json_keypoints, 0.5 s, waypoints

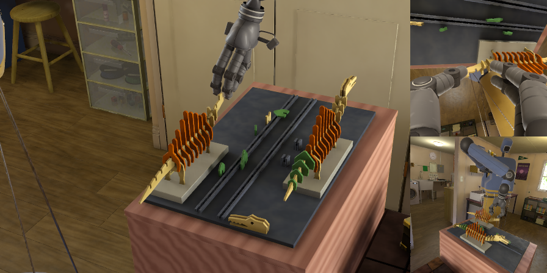R 693 -187 179, -33 -4 -94, -64 -72 26, 41, tips 0 -32 177, 15 29 178, -15 35 178. Base. Camera 284 -1552 927, 20 82 -53, 96 -27 -5
{"arm": {"points": [732.6, -182.8, 292.3, 712.4, -165.2, 171.4, 673.0, -209.6, 187.1], "thumb": [0.0, -32.0, 176.8], "index": [15.2, 29.4, 178.3], "middle": [-15.2, 34.6, 178.2]}, "base": [0.0, 0.0, 0.000]}

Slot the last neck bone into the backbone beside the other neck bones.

{"arm": {"points": [855.7, -172.9, 231.2, 828.0, -121.6, 122.7, 782.6, -150.9, 134.5], "thumb": [0.0, -28.3, 176.5], "index": [15.2, 27.2, 178.3], "middle": [-15.2, 30.5, 178.1]}}
